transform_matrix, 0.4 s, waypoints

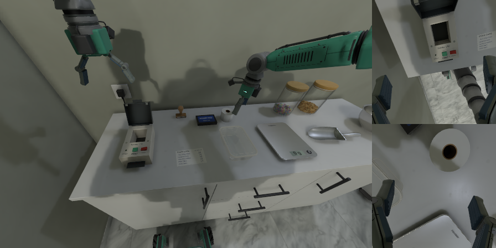R 608 -336 109, 4 5 -100, 68 -74 -1, 100. L 514 181 311, 0 0 -100, 0 -100 0, 116. Camera 127 -12 477, 73 -8 -68, -11 -99 0
right matrix: 0.735 0.677 0.041 0.608 0.675 -0.736 0.054 -0.336 0.067 -0.013 -0.998 0.109; gripper: 0.100
left matrix: 1.000 0.000 -0.001 0.514 0.000 -1.000 0.003 0.181 -0.001 -0.003 -1.000 0.311; gripper: 0.116

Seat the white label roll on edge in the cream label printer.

right matrix: 0.704 0.709 0.054 0.629 0.706 -0.706 0.056 -0.334 0.078 -0.001 -0.997 0.089
left matrix: 1.000 0.000 -0.001 0.514 0.000 -1.000 0.001 0.181 -0.001 -0.001 -1.000 0.311
